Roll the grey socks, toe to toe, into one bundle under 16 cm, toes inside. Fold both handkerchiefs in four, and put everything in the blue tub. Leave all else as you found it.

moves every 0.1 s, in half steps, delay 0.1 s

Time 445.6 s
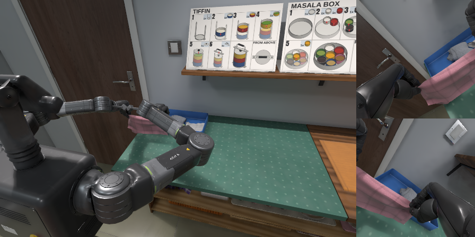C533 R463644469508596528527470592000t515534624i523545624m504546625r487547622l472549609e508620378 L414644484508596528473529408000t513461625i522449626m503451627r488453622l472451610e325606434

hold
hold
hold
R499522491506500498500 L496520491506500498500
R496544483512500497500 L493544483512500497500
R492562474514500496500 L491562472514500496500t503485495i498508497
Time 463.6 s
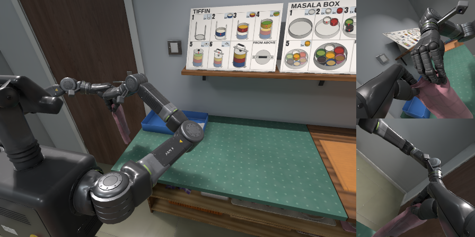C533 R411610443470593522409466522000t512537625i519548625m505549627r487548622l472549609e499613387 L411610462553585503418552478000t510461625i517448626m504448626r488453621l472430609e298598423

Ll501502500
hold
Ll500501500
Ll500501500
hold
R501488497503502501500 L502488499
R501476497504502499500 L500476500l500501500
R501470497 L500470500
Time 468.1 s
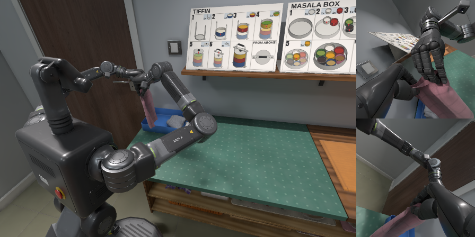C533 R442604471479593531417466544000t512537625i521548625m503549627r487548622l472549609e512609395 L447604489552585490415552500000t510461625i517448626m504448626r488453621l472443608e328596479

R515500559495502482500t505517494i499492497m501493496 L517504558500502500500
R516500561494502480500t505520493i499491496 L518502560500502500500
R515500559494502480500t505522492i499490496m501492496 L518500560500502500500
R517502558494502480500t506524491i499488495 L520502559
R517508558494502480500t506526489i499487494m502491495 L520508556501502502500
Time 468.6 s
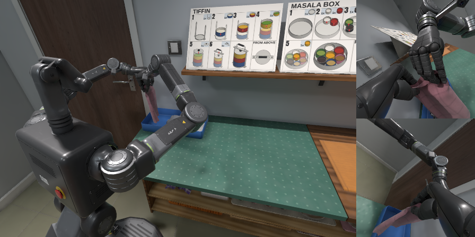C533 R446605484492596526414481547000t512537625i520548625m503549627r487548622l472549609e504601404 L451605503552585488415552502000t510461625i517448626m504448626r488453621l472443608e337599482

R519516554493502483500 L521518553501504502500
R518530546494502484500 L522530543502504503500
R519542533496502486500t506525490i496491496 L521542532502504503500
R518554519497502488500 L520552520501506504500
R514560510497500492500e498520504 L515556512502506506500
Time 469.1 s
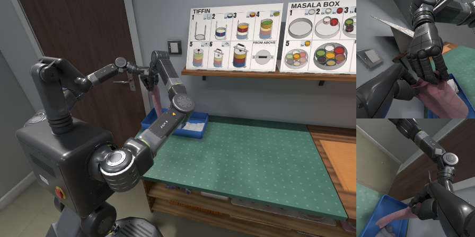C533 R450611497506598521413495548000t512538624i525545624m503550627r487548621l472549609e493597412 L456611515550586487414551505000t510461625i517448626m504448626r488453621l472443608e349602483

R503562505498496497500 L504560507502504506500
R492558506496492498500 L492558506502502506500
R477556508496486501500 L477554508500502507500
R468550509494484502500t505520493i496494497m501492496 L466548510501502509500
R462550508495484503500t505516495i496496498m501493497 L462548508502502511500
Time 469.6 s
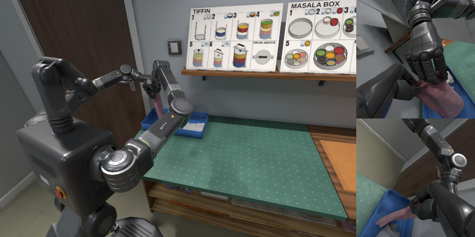C533 R450626500509598518410500544000t512538624i524545624m503550627r487547621l472549609e491603414 L455626518545588486412546508000t510461625i517448626m504448626r488453621l472443608e352608484

R462548508494484502500t505513496i497497499m501494497e461508521 L464548507504502509500
R465550509494484502500t505513496e462496518 L467548508503504512500
R469546508494486502500e460488519 L470548505503504512500
R473540506495488503500e462496515 L474540505503504512500
R481530503497492502500e470498513 L481530503504504509500
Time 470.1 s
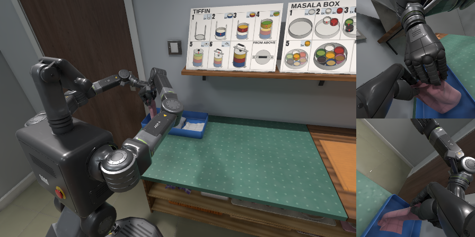C533 R442637502505599513405501532000t511538625i521547624m503550627r487547621l472549609e482604419 L447637520538592487409539511000t510461625i517448626m504448626r488453621l472443608e348611483

R490516499
L498504497
hold
hold
hold
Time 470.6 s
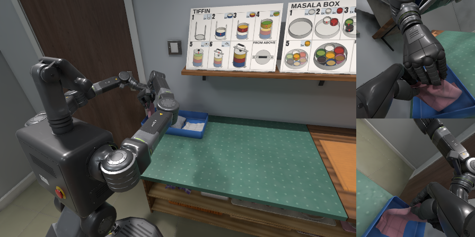C533 R438643503503599511404500528000t511538625i521547624m503550627r487547621l472549609e479604420 L444643521533594488407534513000t510461625i517448626m504448626r488453621l472443608e348612483

hold
hold
hold
L501496497
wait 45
R489510498502500503500 L493508497499504503500
R479522497502498506500e494508502 L488518496501506504500
R473532496502498506500e496514501 L485528496500506507500
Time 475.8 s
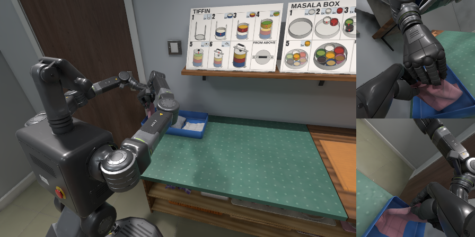C533 R438643503503599511404500528000t511538625i521547624m503550627r487547621l472549609e479605420 L444643521533594487407534513000t510461625i517448626m504448625r488453621l472443608e348612483

R473530496502500506500e497518499 L485528496501506509500
R478534495503500508500e501528497 L485530496502506511500
R484538494503500508500e503530498 L487530494503506512500
R491538494503500508500e505524497 L491532494504504514500
R493538493503500508500e505520497 L493530493503504515500
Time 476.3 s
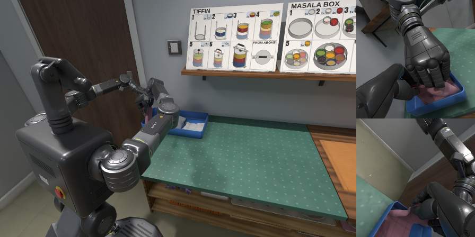C533 R432652503497599513404494528000t511538625i521546624m503550627r487547621l472549609e480609420 L439651521524596487405527519000t510461625i517448626m504448625r488453621l472443608e348613483

R497520495e503510498 L497516495
Re500504500
hold
L499496498
hold
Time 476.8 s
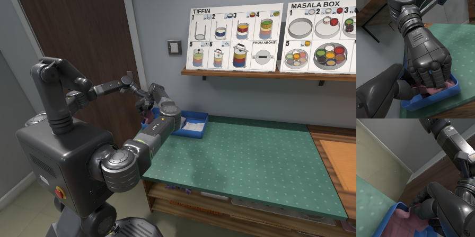C533 R431657503494599514404490527000t511538625i521546624m503550627r487547621l472549609e481612419 L438656520518598487404520521000t510461625i517448626m504448625r488453621l472443608e350613483

hold
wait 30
R518494491499498506500 L518494491502498503500
R538490485498498508500 L535492484503496508500
R552492480499498510500 L549494480504496509500
R552498480499496510500 L551504479504496509500
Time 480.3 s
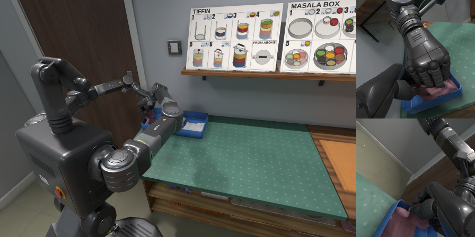C533 R435656502490599514405487527000t511538625i521546624m503550627r487547621l472549609e483612418 L442655519515598488403517519000t510461625i517448626m504448625r488453621l472443608e352612483

R549510480501496509500 L546512482
R544516483500496507500 L542518484502498503500
R543524481500496507500 L539526483502498503500
R539526483499496506500 L539530483502498503500
R538534485499498506500 L536534486
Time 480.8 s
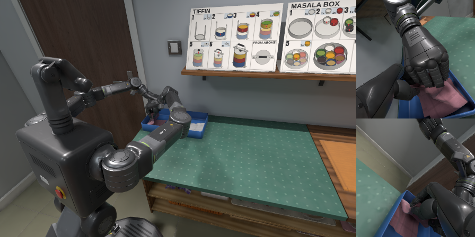C533 R446660498483598513405480523000t511538625i521546624m503550627r487547621l472549609e490617413 L452660516511599491402512518000t510461625i517448626m504448625r488453621l472443608e360612483

R533534488e503516493 L533536488
R528540488499500503500e501518494 L527540490
R525542491e498518497 L524542489
R518542491 L518540491
R513532494 L512532492
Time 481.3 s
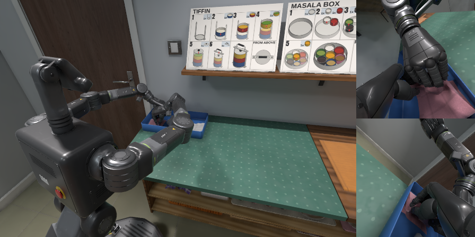C533 R453669496481597513405478523000t511538625i521546624m503550627r487547621l472549609e492622411 L459669514510599491402512517000t510461625i517448626m504448625r488453621l472443608e368617482

R507516496 L505516497
R499506496 L501506497
hold
hold
hold
hold
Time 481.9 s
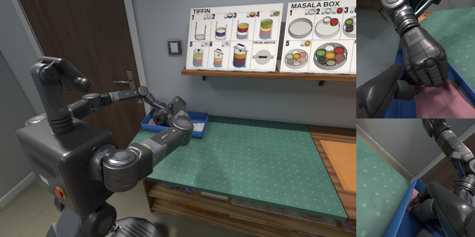C533 R454674495481597513405478523000t511538625i521547624m503550627r487547621l472549609e492625411 L461674513510599491402512517000t510461625i517448626m504448625r488453621l472443608e370619481

R496500498 L494500499
R491504501 L490504499498498501500
R487508502500498500500 L487508502
R488508501 L488506501
R493504500 L491504501
hold
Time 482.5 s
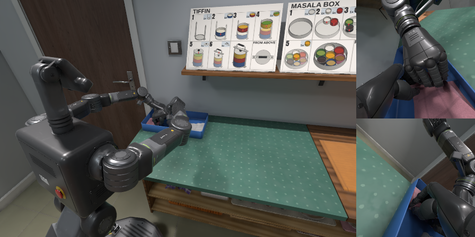C533 R452675496481597512405478522000t511538625i521547624m503550627r487547621l472549609e490625412 L458675514510599490402512516000t510461625i517448626m504448625r488453621l472443608e368620481

hold
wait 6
R499496496t505510497i499498499m501497498r500503501l500503500 L501496497t507479492i503514495m501503498r499497501l500498501
Rt505498499i500511502m501508499r499513502l498512501 L501494497t505495497i503502499m500493500r500491501l500491501
R501494497t504487500i500521502m501515500r500524502l499519501 Lt504512500i503484500m500487500r499480502l500486501
R501494497t503483500i500520501m500517499r500517500l500519500 L499494496t503517500i500479500m500482500r500481500l500489500
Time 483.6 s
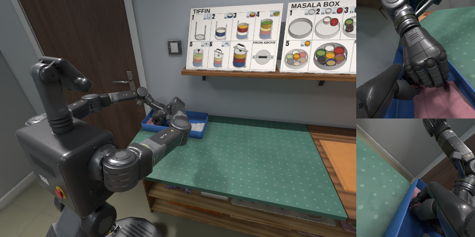C533 R452675496481597512405478522000t512538624i521550625m504552626r487551622l472553610e490625412 L458675514510599490402512516000t512461625i521449626m504446625r487450622l472440609e368620481

Ri500516499m500514499r501508498 Lt502518500i500479498m500486500r501487499l501491500
R502492496m500509499r501505498l501508499 L501492497t500509500i500490499r501492499
R510480493503502501500i500503499 L509480496499500498500
R519464490503504501500r500504500l501502500 L519466492
R522452486503506501500 L521452491501498497500i500501500
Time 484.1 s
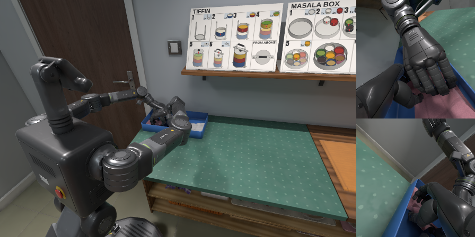C533 R453674496481597513405478523035t515522624i521572625m504572625r488571621l472574609e491625411 L459674514510599490402512516036t515479624i521427625m504428625r488429622l473426610e368619481

R518446483503510501500 L513444491501496494500
R516448477502514499500e550476467 L499444491503490493500
R516452470499518498500e554474459 L488448489502484492500
R517460460496524501500e559478451 L475454483504480492500
R517468453495528503500e557482445 L466458482505478489500
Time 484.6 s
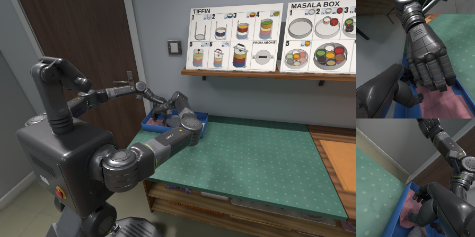C533 R457663493482597516407478530036t515521624i521572625m504572625r488572621l473574610e503620404 L461663512514599491402515512036t515479624i521428625m504428625r488428622l473426610e363614483

R520470451493530504500 L461462478505476489500
R519470449492528503500 L461462478505476489500
R519472449494528502500 L460464476505476489500
R518474452494528502500 L463464477505476489500e438454493
R515476461495522503500 L475470476504482492500e463420491
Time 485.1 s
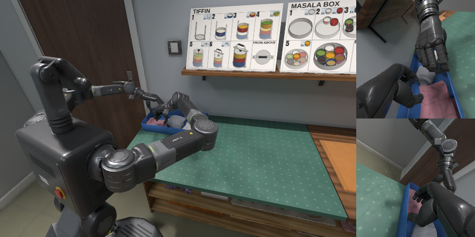C533 R462656482484598515417479551036t515521624i521572625m504572625r488572621l473574610e516614390 L453654508524597499403523494036t515479625i521428625m504428625r488428622l473426610e344606483

R510482472497516502500 L482476481501488494500e491386487
R509486477497512502500e508496487 L483482489501490497500e510376479
R505490482498510501500e509486484 L482488498501490497500e512404478
R502494489 L487494499
hold
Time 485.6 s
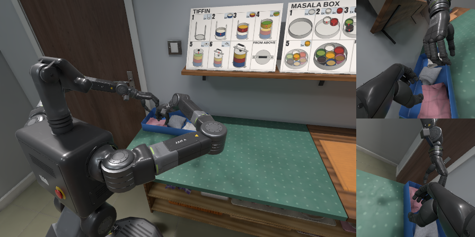C533 R465651474485598514427480565036t515521624i521572625m504572625r488572621l473574610e521610382 L447647505529595505406530481036t515479625i521428625m504428625r488428622l473426610e340582479

hold
hold
R498508523499490496500t500497500i500504500m500504500r500504500l500504500 L506502513501506502500
R496518548501480490500t500495500i500506500m500505500r500506500l500506500 L509508525502512503500
R492528568501472487500 L509516539501516504500
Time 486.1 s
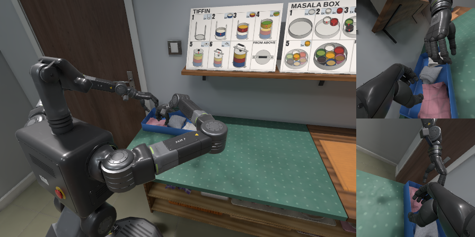C533 R465652474486598514426480565037t515521624i521572625m504573625r488573621l473575610e521610382 L447648506529596506406530481036t515479625i521428625m504428625r488428622l473426610e340582479

R491532570501472487500r500502500 L509518542499516503500
R490536564501474487500 L510518541498518501500
R490542557501476490500 L514520539499520503500
R490552547499480491500 L514526539498522504500
R492556539500484493500 L514530539495522503500
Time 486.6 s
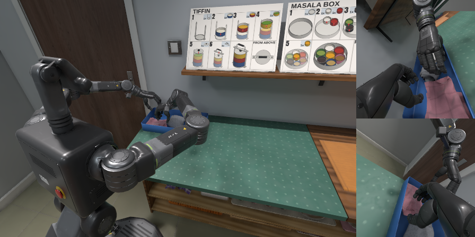C533 R463661491493599512412488546046t515516624i521578625m504577625r488578621l473580610e506615401 L450653516527596501404527495036t515479625i521428625m504428625r488428622l473426610e345599483

R493552529499488496500 L513528534495520503500
R495540522501490497500 L510522527495516503500
R498522511 L506510513
hold
L501496497502500499500
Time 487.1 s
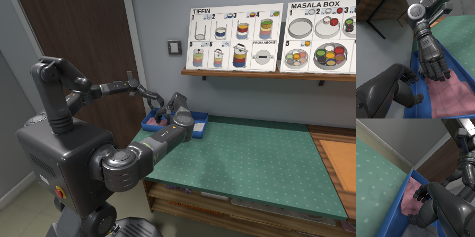C533 R462672498494599510408491537046t515516624i521578625m504577625r488578621l473580610e493620411 L452659524524597493403524509036t515479625i521428625m504428625r488428622l473426610e358608483

R499496496
hold
hold
R502506499
R502514499
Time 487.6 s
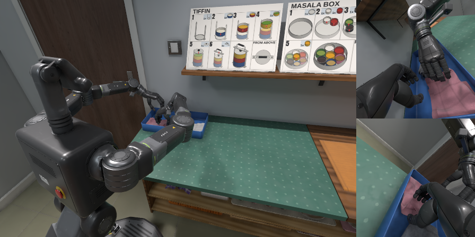C533 R462672498495599510408491537046t515516624i521578625m504577625r488578621l473580610e493620411 L452659524524597493404525509036t515479625i521428625m504428625r488428622l473426610e358609483

R500520500
R500520500
R502520499
R501516497e494502502
R501508497
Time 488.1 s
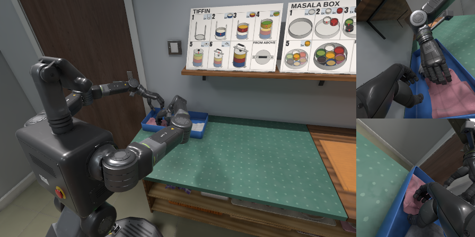C533 R462678499495599510408491537046t515516624i521578625m504577625r488578621l473580610e491623412 L452659524524597493404525509036t515479625i521428625m504428625r488428622l473426610e358609483

R501502497
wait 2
L501498497
Rt500505500i500496500m500495500r500495500l500497500
R499500496
R498500497i500496500m500495500r500495500l500497500
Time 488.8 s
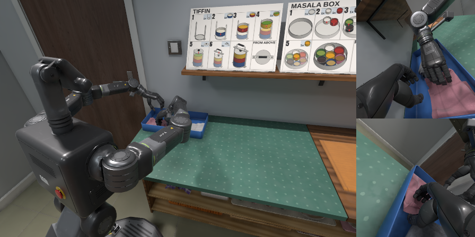C533 R462678499495599510408492537045t515517624i521577625m504576625r488577621l473579610e491622412 L452659524524597493404525509036t515479625i521428625m504428625r488428622l473426610e358609483

Rt500504500i500496500m500495500r500495500l500497500
R496500498t500504500i500496500m500495500r500495500l500496500
R496500498i500496500m500495500r500496500
Rt500504500i500496500m500495500r500496500l500496500
R496500498t500504500i500496500m500495500r500496500l500496500
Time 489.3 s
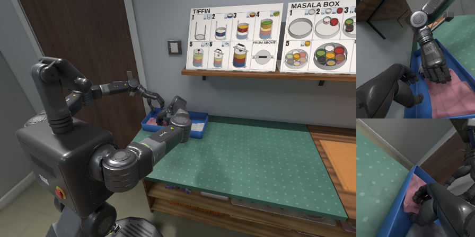C533 R462678499495599510408492537032t515522624i521570625m504568625r488568621l473574610e491622412 L452659524524597493403525509036t515479625i521428625m504428625r488428622l473426610e358609483

Rt500504500i500496500m500495500r500496500l500496500
R495502496t500505500i500496500m500495500r500496500l500495500
Rt501505500i500496500m500495500r500496500l500495500
R496502498t501505500i500496500m500495500r500496500l500494500
R496502498t501505500i500496500m500495500r500496500l500494500
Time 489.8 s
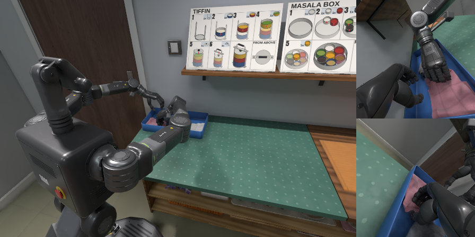C533 R461678499495599510408492537021t514526624i521564625m504560625r488562621l472567610e491622412 L452659524524597493404525509036t515479625i521428625m504428625r488428622l473426610e358609483

Rt501506500i500496500m500495500r500495500l500494500
R496502498t500505500i500496500m500495500r500495500l500494500
Rt500506500i500496500m500495500r500495500l500494500
R495502496t500506500i500496500m500495500r500495500l500494500
Rt500506500i500496500m500495500r500495500l500494500
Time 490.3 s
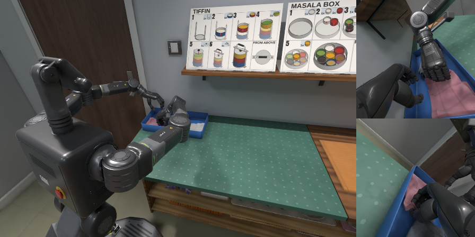C533 R461678500495599510408492537008t515532625i521558625m504552626r488555621l472557610e490622413 L452659524524597493403525509036t515479625i521428625m504428625r488428622l473426610e358609483

Rt501507500i500495500m500496500r500495500l500494499
Rt501508499i500495500r500495500l500495499
Rt501506499i500495500
Rt501504499i500494499
Rt501510498i499497499m500496498
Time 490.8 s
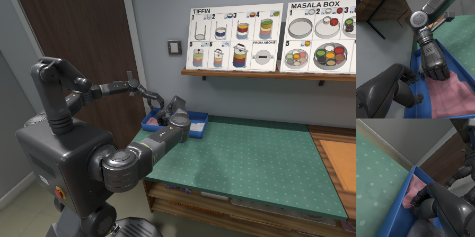C533 R460678500495599511408491537001t514535626i521553626m504550627r487548622l472549609e490622413 L452659523524597493404525509036t515479625i521428625m504428625r488428622l473426610e358609483

Rt502518494i499494497m501494496
Rt503526491i499491496m501492496
Rt503527490i499491496m501492496
Ri499491496
hold
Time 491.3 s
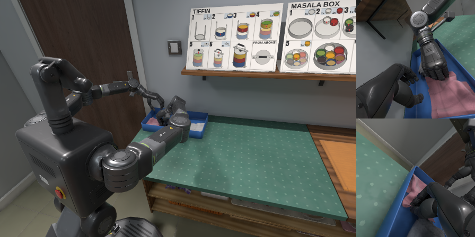C533 R460678500495599511408491537000t515538625i521548625m504549626r488547622l472549609e490622413 L452659524524597493404525509036t515479625i521428625m504428625r488428622l473426610e358609483

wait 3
R501492494
R499480491501500502500
R496472491502500503500
R494468492503500505500i498491496
R494468494503500508500
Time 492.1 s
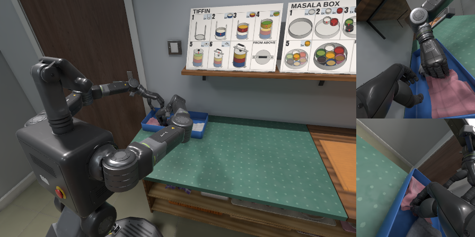C533 R460675499494599511408490537000t514540625i522548625m504547626r488547622l472549609e492622411 L452659524524597493403525509036t515479625i521428625m504428625r488428622l473426610e358609483

R492470496504500509500
R495480496
hold
hold
hold
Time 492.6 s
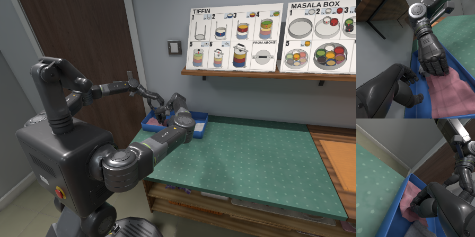C533 R458670499489599513408485537000t514541625i520550625m504548626r488547622l472549609e494621410 L452659524524597493404525509036t515479625i521428625m504428625r488428622l473426610e358609483

hold
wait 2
R508506494501502502500
R517514493502502503500
R526520492502500506500
R524522493502500506500
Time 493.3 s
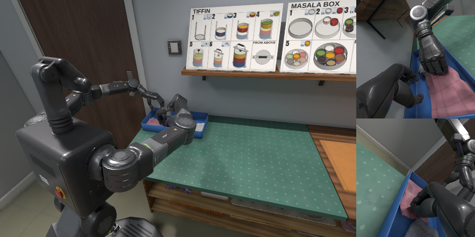C533 R460672498488598514409484538000t514541625i520550625m504548626r488547622l472549609e495622409 L452659524524597493404525509036t515479625i521428625m504428625r488428622l473426610e358609483

R522522493
R516524492502500503500
R510514493
hold
hold
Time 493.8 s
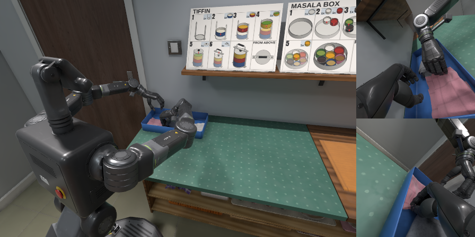C533 R464677498485598515409480537000t514541625i520550625m504548626r488547622l472549609e495626408 L452659524524597493403525509036t515479625i521428625m504428625r488428622l473426610e358609483

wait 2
Rt503519493i500492497m501497498r500503501l499503501 Lt500501500i500498500m500499500r500498500l500498500
R501496497t502501498i501506500m500510500r499515502l497512502 L501496497
Rt501481500i500520501m500524500r499525501l498524502 Li500499500
R499494496t501473500i500527500m500526500r500526499l501525500 L501494497
R499494496t500475500i500523499m501519499 L499494496
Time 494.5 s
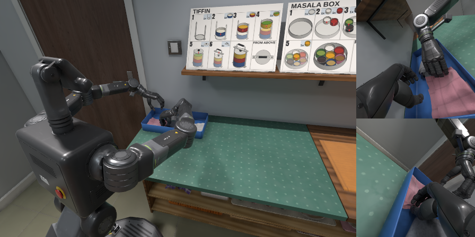C533 R465677498485598515409480537015t515533624i521562626m504564626r487566623l469566611e495626408 L452659524524597493403525509038t515480624i521427625m504427625r488426622l473424610e358609483

R499492496t500488499i500511499m500510499r501509499l502508499
R501480494497498492500t500496500l501505499 L503502491499502506500
R499468491494494487500m500502500 L509512484501506512500
R489460488493492486500e498460511 L517520475500508519500
R480466487495490489500 L522528468501508523500
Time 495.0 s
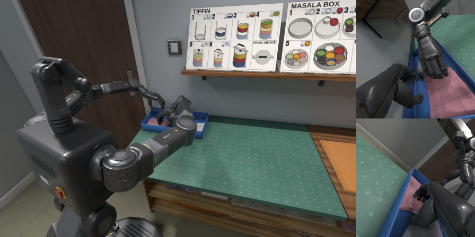C533 R464673497490599512408486535049t515515625i521578625m504578625r488579622l472580609e496623408 L453660522519598493403520511038t515480624i521427625m504427625r488426622l473424610e360608483

R470476491497490492500 L524532467502508525500
R465492494498490494500 L523536470503506522500
R463502495498490494500 L521534474504506517500
R466504496498490494500 L518530476503504512500
L511518483501502509500
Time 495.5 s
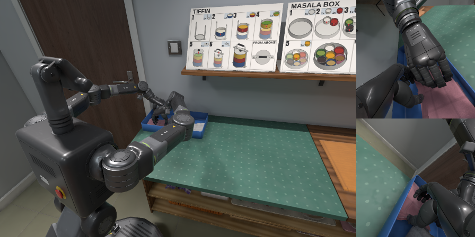C533 R457670495495599509404493528049t515515625i521578625m504578625r488579622l472581609e494619411 L458669516502600493401503517038t515480624i521427625m504427625r488426622l473424610e371607482

R491498497 L503506491501500504500
hold
hold
R501498497
R501504497 L501502497502500499500
R502512496 L501510497
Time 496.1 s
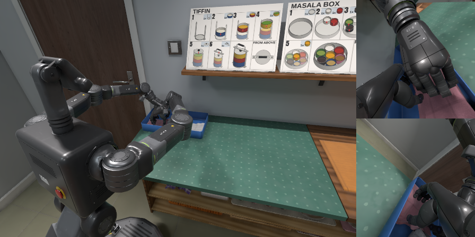C533 R455671495496600509404494526049t515515625i521578625m504578625r488579622l472581609e492619412 L458671514499600494401500517038t515480624i521427625m504427625r488426622l473424610e374607481

R501520494 L499520496504500499500
R501522494 L498522497
R499522496 L498520497
R501520497503500501500 L499518498502500499500
R499516498 L501514497
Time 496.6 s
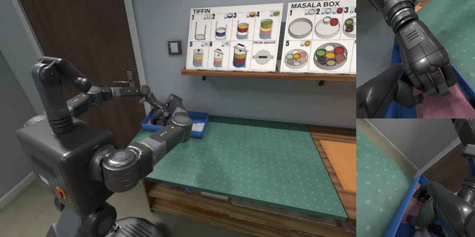C533 R456675495496600509404494526049t515515625i521578625m504578625r488579622l472581609e492621412 L458675514499600496401500517038t515480624i521427625m504427625r488426622l473424610e373610481

hold
hold
Rt500501500
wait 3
R501500497499500498500 L501500497
R501500497498500497500 L501502497
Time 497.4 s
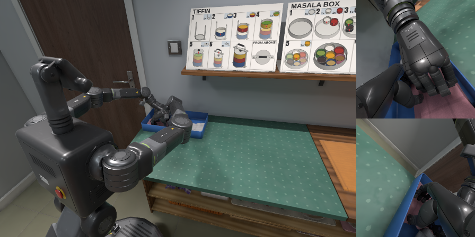C533 R456678495496599510404494526048t515515625i521578625m504578625r488579622l472581609e491623411 L458677514499600496401500517038t515480624i521427625m504427625r488426622l473424610e373611481

hold
hold
hold
R498502497502500499500t500499500 L499500498501500497500
R498502497501500497500 L499502498499500496500
L498502497499500496500
